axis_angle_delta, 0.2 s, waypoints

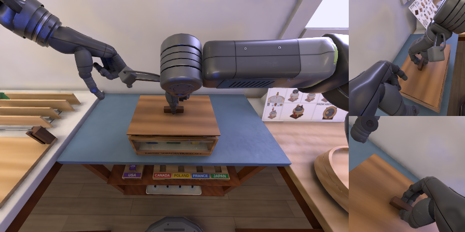R 505 2 158, 4 -1 -100, 100 -1 4, 11, tips 15 33 124, 24 59 125, 6 59 125, -10 43 56, -22 41 51. L 465 154 263, -19 -19 -96, -69 72 0, 41, tips 15 -8 125, 15 -85 126, 6 -44 75, -10 -40 66, -21 -39 59. Base. Head 0 32. Camera 203 1 430, 70 0 -72, 0 -100 0

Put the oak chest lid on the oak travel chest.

right position: 0.0 0.0 0.1; rotation: 0.51 0.64 0.58 0.4; gripper: 0.0; thumb: 0.2 1.8 -0.6; index: -0.2 -0.9 -0.3; middle: -0.1 -0.9 -0.4; ring: 0.0 -0.1 0.0; little: 0.0 0.0 0.0
left position: 0.0 0.0 0.0; rotation: 0.96 0.12 0.26 0.1; gripper: 4.0; thumb: 0.0 0.0 0.0; index: 0.0 0.0 0.0; middle: -0.1 0.0 -0.1; ring: 0.0 0.0 0.0; little: 0.0 0.0 0.0
base: 0.0 0.0 0.0
head: -0.1 -0.1
